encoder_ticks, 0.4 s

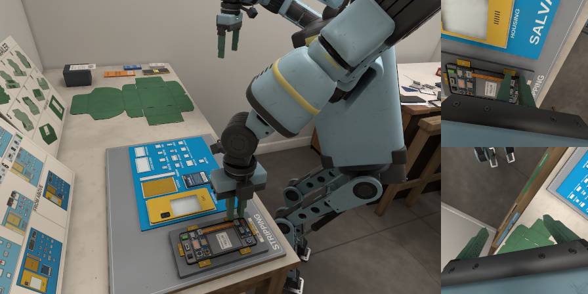R joints 139 0 -85 81 -67 98 -96, 425 77 271, 0 0 -100, 0 100 0, 110. L joints 45 135 -70 127 -70 38 -53, 176 574 47, -3 2 -100, -71 -71 1, 15. Torso joints 418. Base. Camera 50 990 518, 32 -77 -56, -91 -42 5
3630,2046,1076,2970,1284,3159,952,110,2557,3579,1257,3488,1253,2477,1442,15,418,0,0,2048

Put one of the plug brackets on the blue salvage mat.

3630,2046,1076,2970,1284,3159,953,110,2557,3570,1251,3483,1250,2469,1442,15,418,0,0,2048
